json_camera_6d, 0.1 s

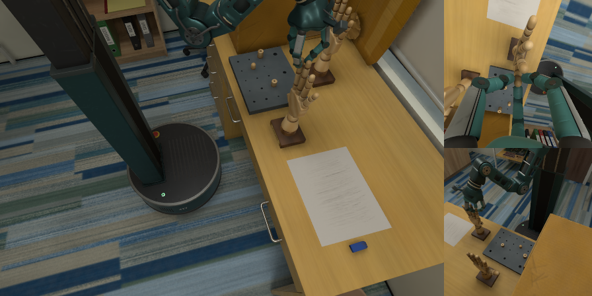R 210 -234 661, 7 62 78, -100 3 7, 15, tips 0 -16 152, 14 8 152, -13 8 152. Base. Camera 1512, -3 -48 -87
{"arm": {"position": [0.210, -0.234, 0.661], "rotation": [-0.022, 0.783, -0.622, -0.997, 0.028, 0.071], "gripper": 0.015, "thumb": [0.000, -0.016, 0.152], "index": [0.014, 0.008, 0.152], "middle": [-0.013, 0.008, 0.152]}, "base": [0.000, 0.000, 0.000]}

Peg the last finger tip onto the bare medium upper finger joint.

{"arm": {"position": [0.208, -0.244, 0.652], "rotation": [-0.022, 0.783, -0.622, -0.997, 0.029, 0.072], "gripper": 0.036, "thumb": [0.000, -0.027, 0.152], "index": [0.023, 0.014, 0.152], "middle": [-0.023, 0.013, 0.152]}, "base": [0.000, 0.000, 0.000]}
